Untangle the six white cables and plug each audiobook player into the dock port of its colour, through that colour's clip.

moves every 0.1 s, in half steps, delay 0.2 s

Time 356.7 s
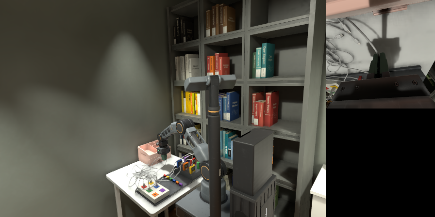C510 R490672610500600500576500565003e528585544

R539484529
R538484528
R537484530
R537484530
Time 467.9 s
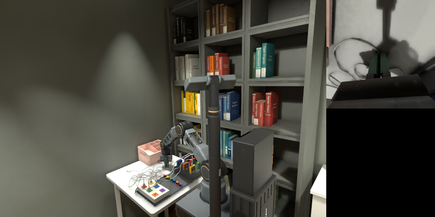C510 R494689608500600500598500481003e528590548

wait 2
R507492508
R513484515
R519480522
R520486523
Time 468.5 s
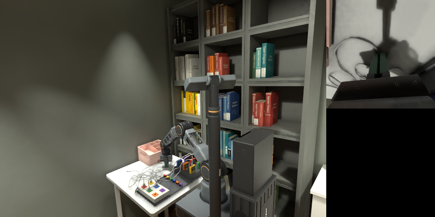C510 R494688609500600500598500481003e528590548

R523492526
R527496528
R528498531
R528498531
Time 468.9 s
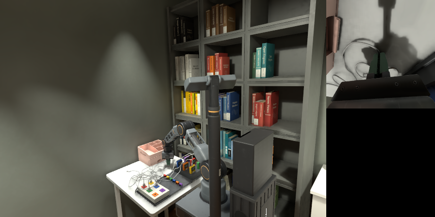C510 R498685613500600500598500481003e531590549

R526498530
R528500531
R528498531
R526498530
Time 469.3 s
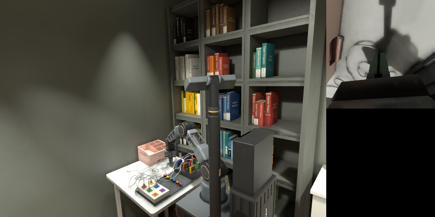C510 R504685620500600500598500481003e533593552

R516500518
hold
R500500500
hold
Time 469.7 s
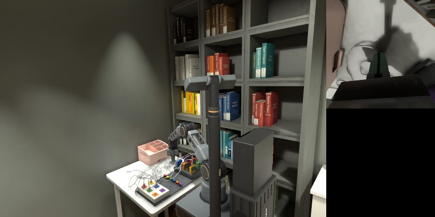C510 R509685625500600500598500481003e535595555

hold
hold
hold
R500496500503500499500
